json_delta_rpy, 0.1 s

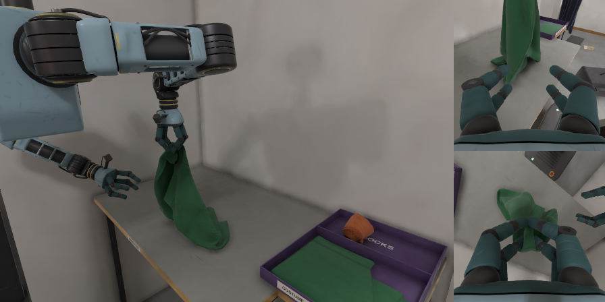R 397 -4 348, 0 0 -100, -52 85 0, 0, tips 19 -10 128, 19 5 128, -19 9 129, -19 -10 129. L 302 160 185, 53 -76 -38, -82 -57 0, 61, tips 18 39 131, 19 -38 131, -19 -38 131, -19 38 131. Base. Camera -54 -747 574, 66 70 -27, 72 -69 -3

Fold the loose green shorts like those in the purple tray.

{"right": {"position": {"x": -6.1, "y": 1.3, "z": -6.9}, "rotation": {"roll": 0.0, "pitch": 0.0, "yaw": -0.3}}, "left": {"position": {"x": -3.2, "y": -1.3, "z": -6.3}, "rotation": {"roll": 0.1, "pitch": 0.3, "yaw": 0.0}}}
